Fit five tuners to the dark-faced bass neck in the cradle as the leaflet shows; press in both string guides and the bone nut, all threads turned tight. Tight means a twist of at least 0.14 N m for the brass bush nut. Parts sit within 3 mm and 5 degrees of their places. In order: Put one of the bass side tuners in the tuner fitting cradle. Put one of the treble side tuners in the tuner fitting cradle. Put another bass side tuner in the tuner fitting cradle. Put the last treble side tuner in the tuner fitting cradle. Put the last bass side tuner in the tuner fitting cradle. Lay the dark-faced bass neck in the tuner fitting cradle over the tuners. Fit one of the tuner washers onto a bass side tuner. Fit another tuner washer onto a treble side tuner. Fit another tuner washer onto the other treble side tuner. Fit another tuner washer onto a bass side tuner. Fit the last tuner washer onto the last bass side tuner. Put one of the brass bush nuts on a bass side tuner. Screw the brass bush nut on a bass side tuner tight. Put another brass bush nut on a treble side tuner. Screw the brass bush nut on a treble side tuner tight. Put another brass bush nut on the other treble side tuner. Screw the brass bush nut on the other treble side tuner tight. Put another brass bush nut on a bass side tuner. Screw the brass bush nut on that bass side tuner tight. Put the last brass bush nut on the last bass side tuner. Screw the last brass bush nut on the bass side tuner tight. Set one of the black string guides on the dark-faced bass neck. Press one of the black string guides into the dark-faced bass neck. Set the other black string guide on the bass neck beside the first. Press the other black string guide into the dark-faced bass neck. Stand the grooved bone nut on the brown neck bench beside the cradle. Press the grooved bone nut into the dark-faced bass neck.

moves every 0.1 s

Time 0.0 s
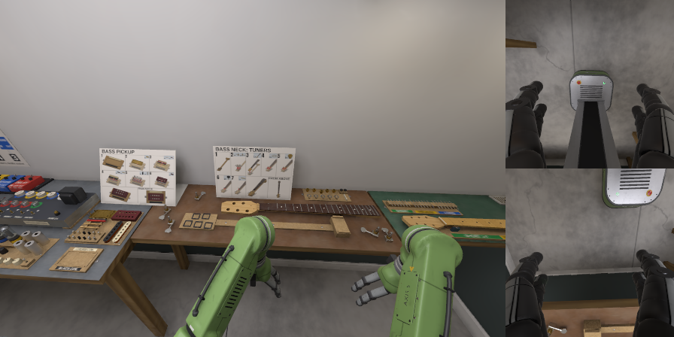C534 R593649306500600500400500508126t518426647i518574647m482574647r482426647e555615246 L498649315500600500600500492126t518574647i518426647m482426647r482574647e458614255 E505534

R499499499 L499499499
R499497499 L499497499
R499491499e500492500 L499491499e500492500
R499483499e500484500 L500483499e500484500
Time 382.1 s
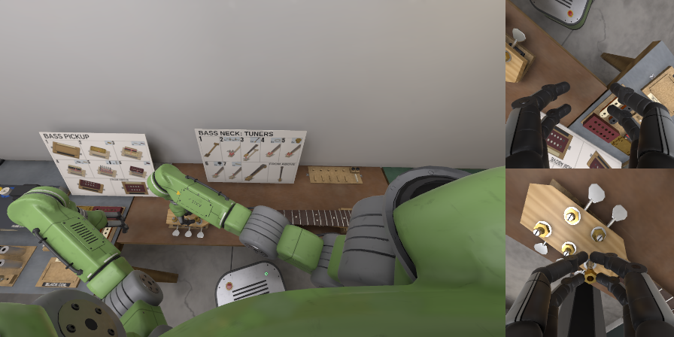C557 R439671309505600494578500563001t519491645i518508644m482516647r482485646e505606276 L374659288500600500422500437055t519536647i518464647m482464647r482535647e432618242 E484557

R501500500
R501500499
R501501498
R502501498
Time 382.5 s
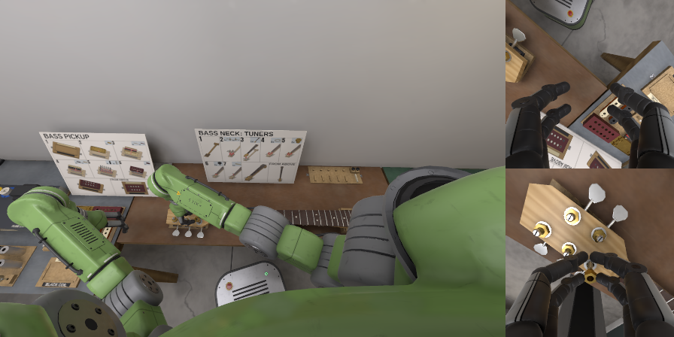C557 R439671309505600494578500563001t519491645i518508644m482516647r482485646e505607276 L374659288500600500422500437055t519536647i518464647m482464647r482535647e432618242 E484557

R502504499
R501507500
R502509500
R502509500
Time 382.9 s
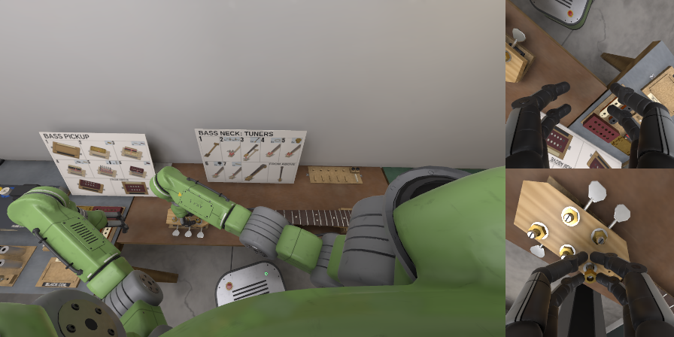C557 R439674309505600494578500562001t519491645i518508644m482516646r482485646e505608276 L374659288500600500422500437055t519536647i518464647m482464647r482535647e432618242 E484557

R502507500
R502504501
R502502500
R501501499
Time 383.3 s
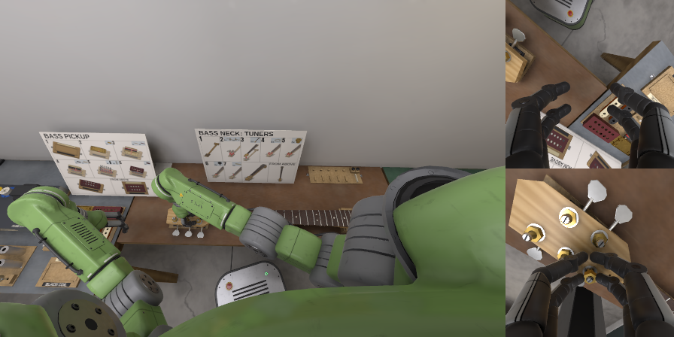C557 R440676309505600494578500562001t519491645i518508644m482516646r482484646e505609277 L374659288500600500422500437055t519536647i518464647m482464647r482535647e432618242 E484557

hold
R502500499
hold
R502500500
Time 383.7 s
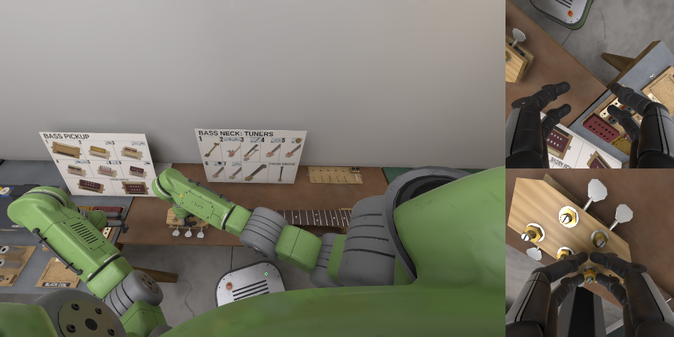C557 R440677309505600494578500562001t519491645i518508644m482516646r482484646e505609276 L374659288500600500422500437055t519536647i518464647m482464647r482535647e432618242 E484557

R502502499
R502503499500504500500
R504502501500524500500
R508500503500546500500
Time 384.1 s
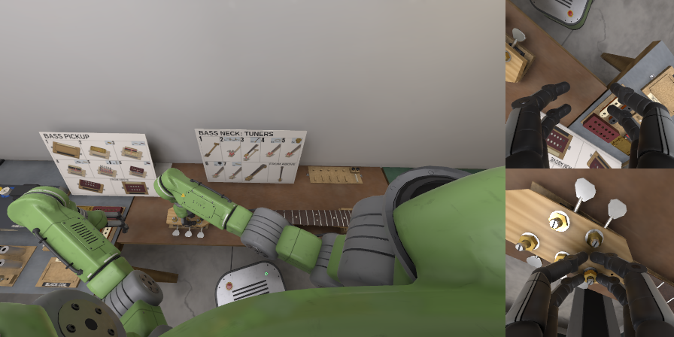C557 R440678309504600493591500542001t519491645i518508644m482516646r482485646e505610277 L374659288500600500422500437055t519536647i518464647m482464647r482535647e432618242 E484557

R511500502500558500500
R511500500500560500500
R511500497500560500500
R510500495500560500500
